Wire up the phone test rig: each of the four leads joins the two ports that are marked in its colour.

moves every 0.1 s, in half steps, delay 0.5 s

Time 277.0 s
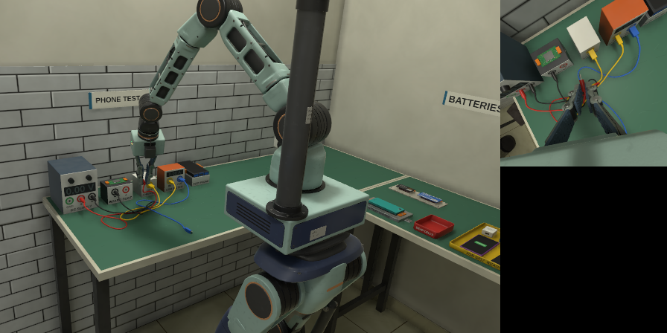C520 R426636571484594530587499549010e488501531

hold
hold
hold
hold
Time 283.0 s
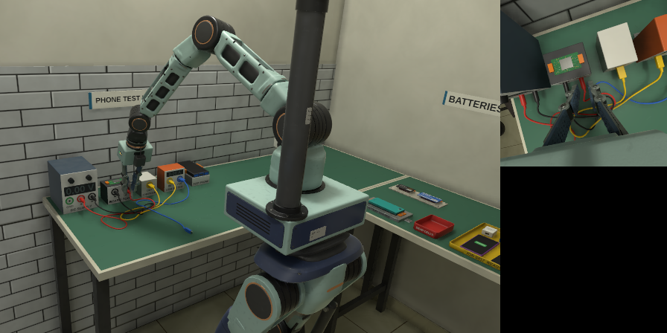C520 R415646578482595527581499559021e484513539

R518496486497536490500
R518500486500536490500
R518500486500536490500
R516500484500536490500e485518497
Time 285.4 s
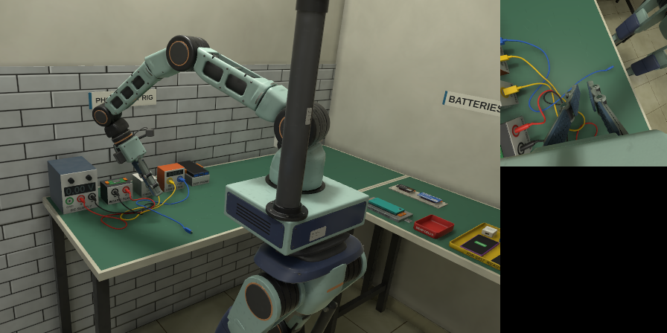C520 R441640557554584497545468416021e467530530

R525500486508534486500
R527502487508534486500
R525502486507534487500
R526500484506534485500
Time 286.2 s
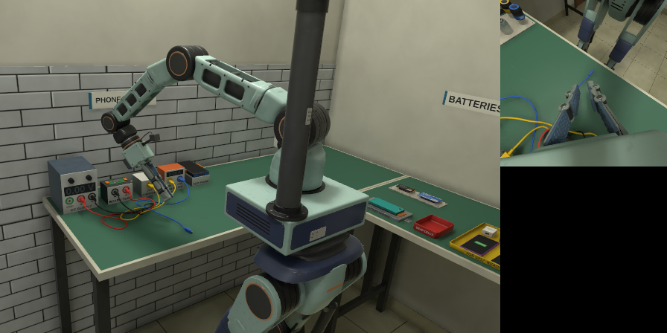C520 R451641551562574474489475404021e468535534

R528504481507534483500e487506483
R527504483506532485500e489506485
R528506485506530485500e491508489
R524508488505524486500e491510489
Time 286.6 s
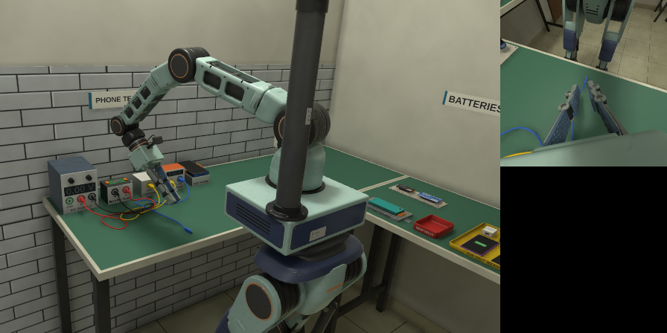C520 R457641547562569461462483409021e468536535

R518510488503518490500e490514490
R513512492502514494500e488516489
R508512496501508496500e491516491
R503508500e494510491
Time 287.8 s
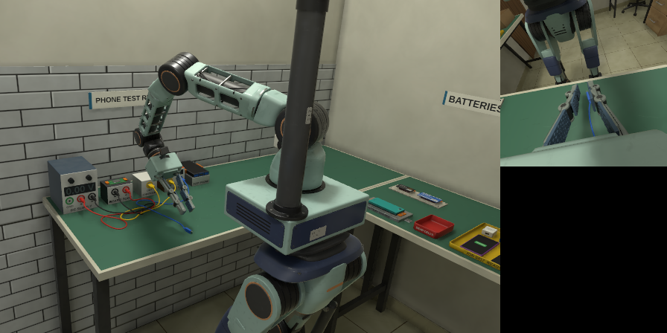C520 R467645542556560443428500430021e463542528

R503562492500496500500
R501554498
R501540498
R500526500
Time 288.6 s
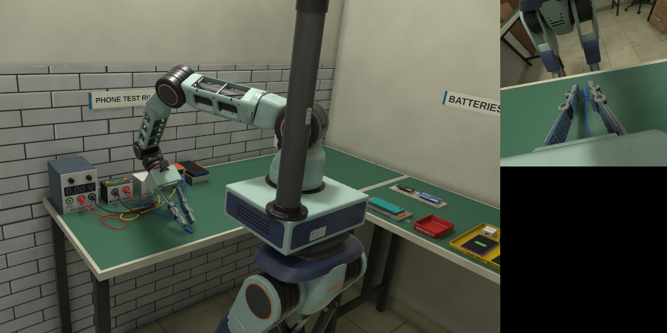C520 R468658540557560444430500429021e461553529

hold
hold
R500506500502500501490
R500506500502500501490
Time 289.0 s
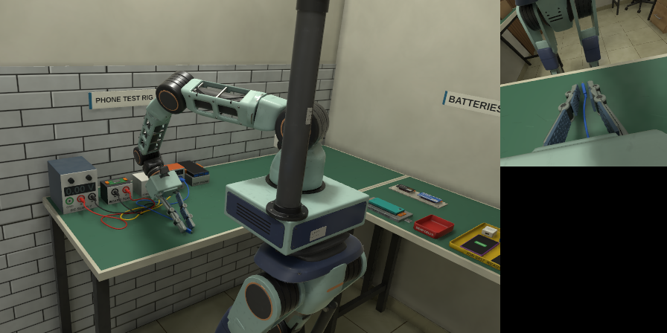C520 R468660540557560444430500429021e461554529

R499506502503500500490
R500504503503500500489
R502504504
hold
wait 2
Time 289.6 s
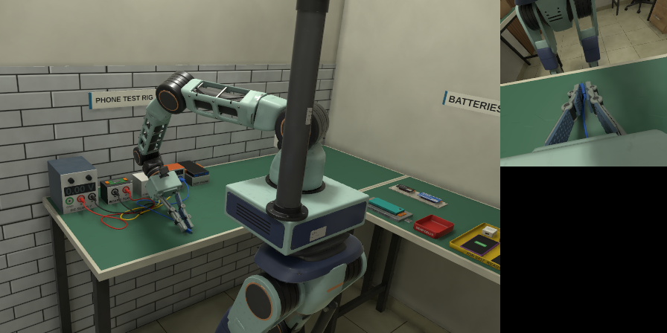C520 R467660540557560444430500429008e461555529

R504488508501494498500
R507460515499488494500
R506444519497480490500
R507448527497470488500
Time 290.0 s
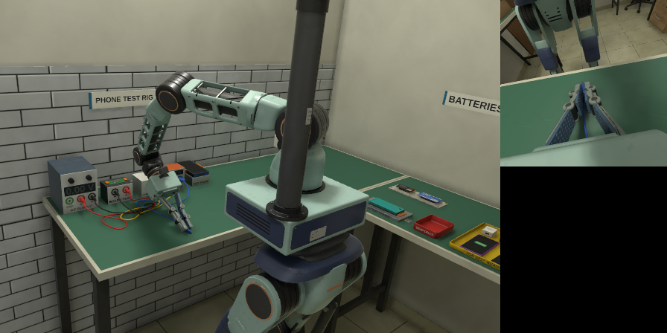C520 R467660540557560444430500429006e461554529

R509462531494466484500
R511472530493466483500
R512480528492466484500
R511484530492466484500
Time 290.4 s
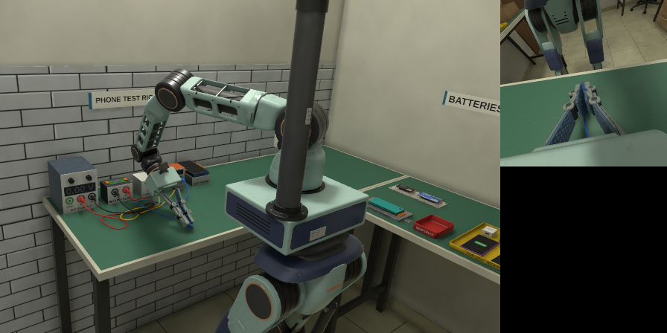C520 R468653543563558449436502423006e460552527

R509486529491468486500
R511486530489468485500
R511486530489468485500
R508488530487468483500
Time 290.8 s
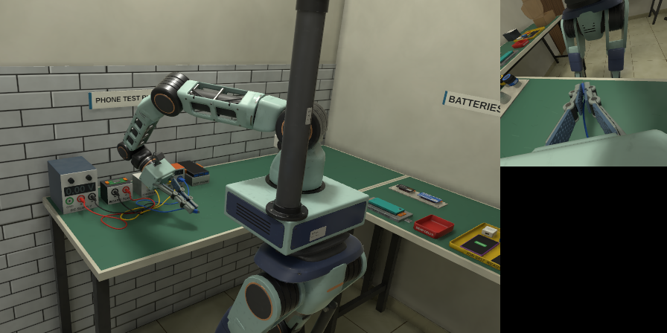C520 R471647549581548465458503409006e458557524

R505486531487468483500
R505488531487468483500
R503488530487468483500
R503488530486470482500
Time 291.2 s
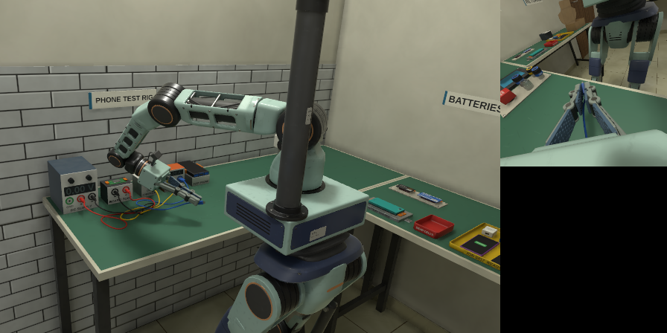C520 R473644556592536483482499402006e457563520

R502488531486470482500
R501488533486470482500
R501486533486470482500
R498486533484472481500
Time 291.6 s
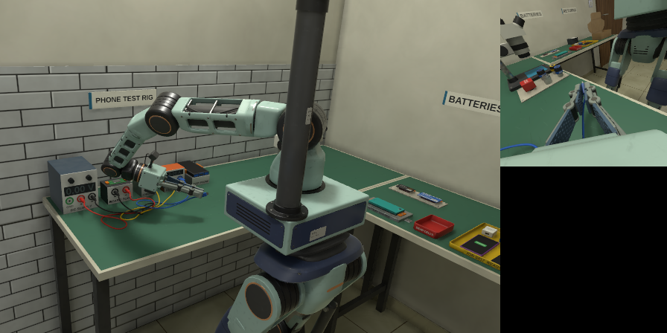C520 R474641563597523503505490401006e456568516

R498488533484472481500
R497488535484470481500
R495486534484472481500
R495488534484472481500
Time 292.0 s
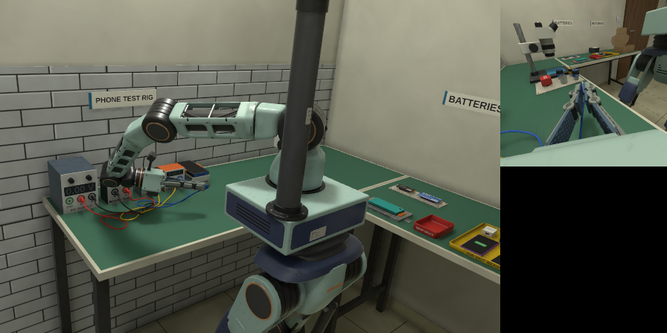C520 R474638570597511523525476406006e455570511

R497490535485472479500
R497492532485474479500
R497494532484474478500
R498496533484474478500
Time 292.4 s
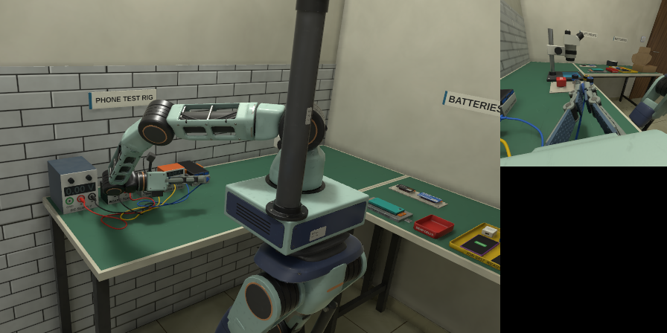C520 R474635578591502542539461417006e454570506

R499498532484474478500
R499498532484474478500e496490485
R501500533485474477500
R501504533485476477500
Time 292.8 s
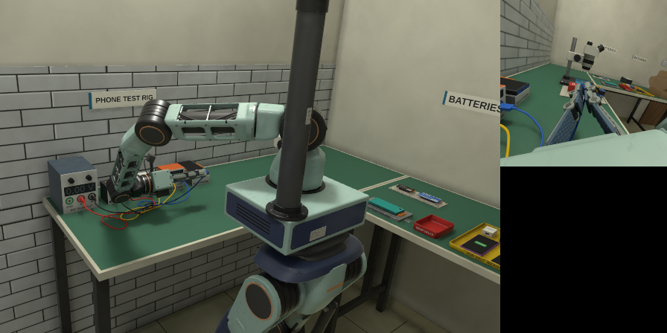C520 R473633585580494559547444431006e453569501

R502504531485476477500
R502504531485476477500
R502506531485476477500
R502510531485476477500
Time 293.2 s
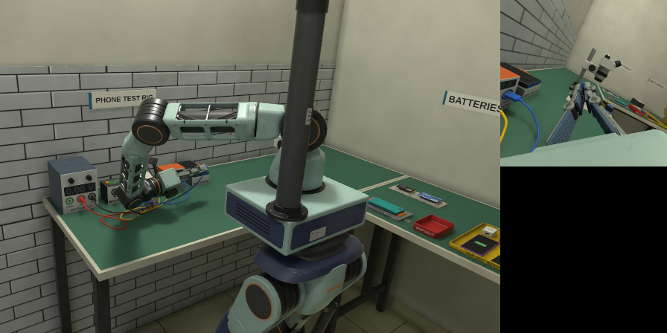C520 R473633592566490575548429449006e452568497

R504512532485476477500
R505512531485476477500
R505512531486476475500
R505514531486476475500
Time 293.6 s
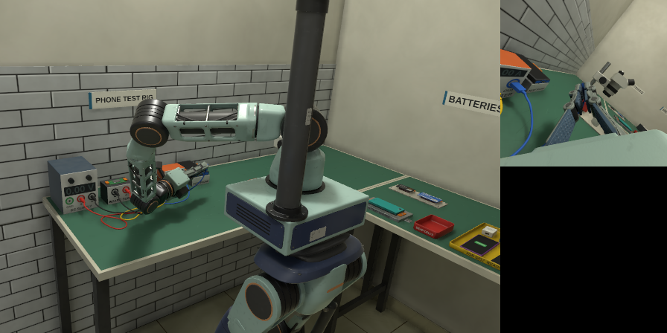C520 R474634600549489586541416466006e452568493

R504514532486476475500
R504514532486476475500
R501514533486476475500
R503514534487476473500
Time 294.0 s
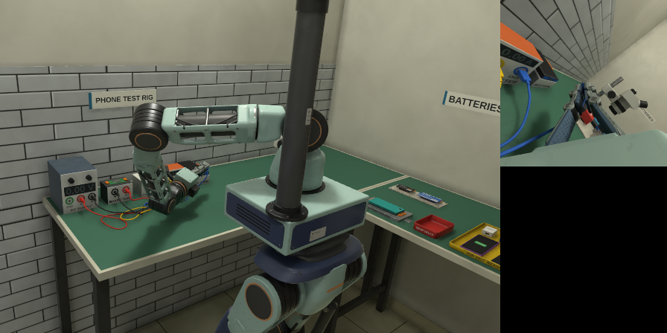C520 R475637607530492595529406482006e452571490

R501514533489480477500
R499512529491484481500
R498512523493486485500
R497508518494490491500
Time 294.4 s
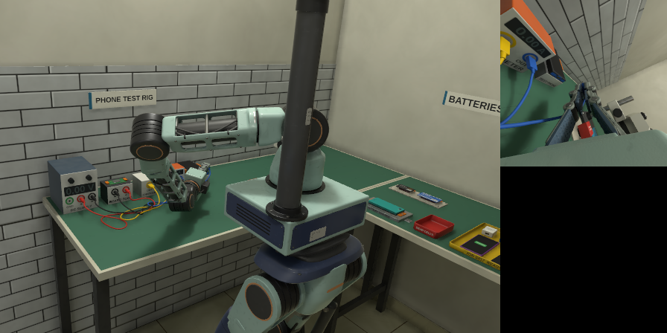C520 R475640614511498599513401497006e453576487

R496506512496496495500
R497502508
hold
R500500500500498500500
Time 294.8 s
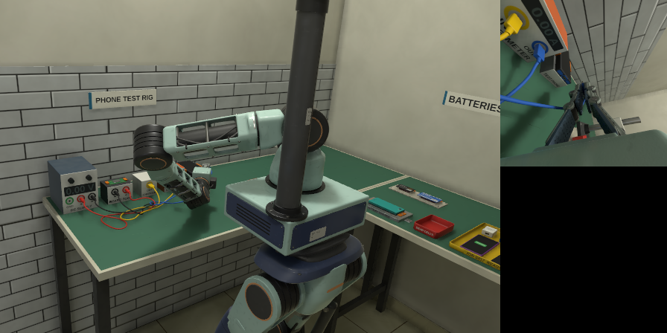C520 R475643621498504600498400504006e454582488

hold
hold
hold
hold
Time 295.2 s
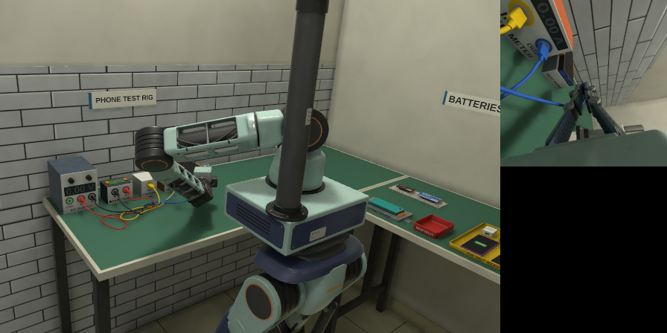C520 R475643622497506600495400506006e454583489

R496530505
R495556511499500502500
R491552516499500502500
R488532516
R489514512
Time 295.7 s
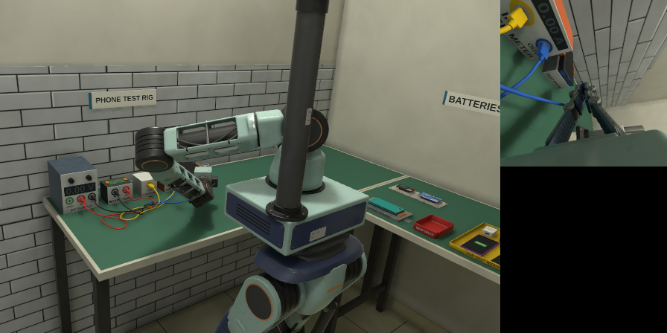C520 R475644622496506600495400506006e454583489

R490504510
R491500509
R489498509500498500500
R485498511502496501500
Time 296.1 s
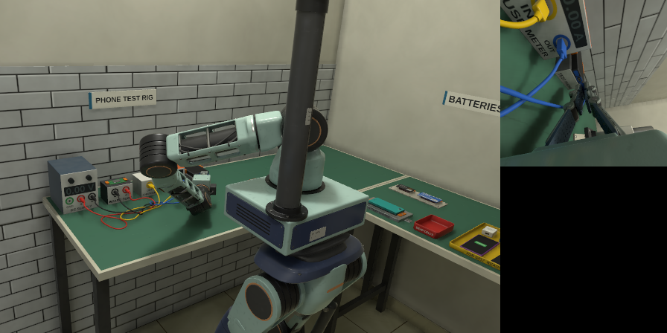C520 R473653625496506600496400506006e456589494

R482498512503496500500
R482498512
hold
R487496508
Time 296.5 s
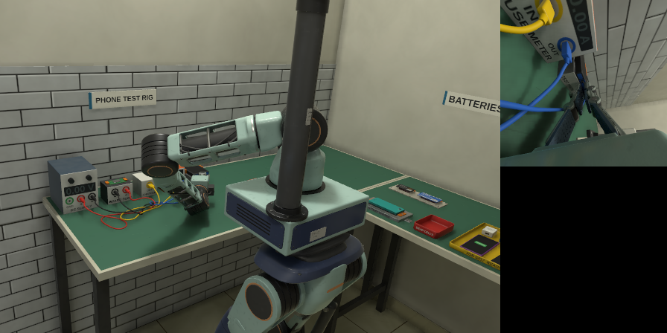C520 R472654627496507600496400507006e456589496

hold
hold
R482494512502494501500
R477494515
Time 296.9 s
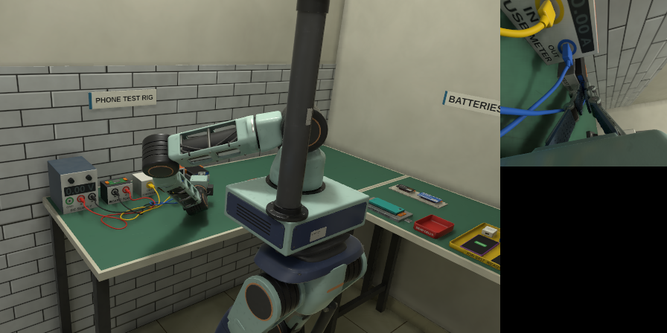C520 R471654627496506600496400506006e456589497

R476492517
R478494516
R486496509
R495498504501498498500
R500500500
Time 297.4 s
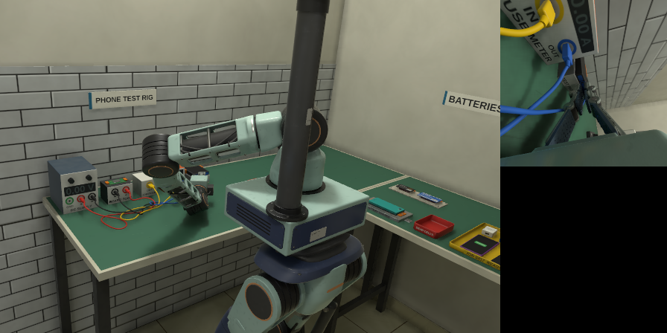C520 R471654627496506600496400506006e456589497

R502500497500500500500
R502500497
hold
hold
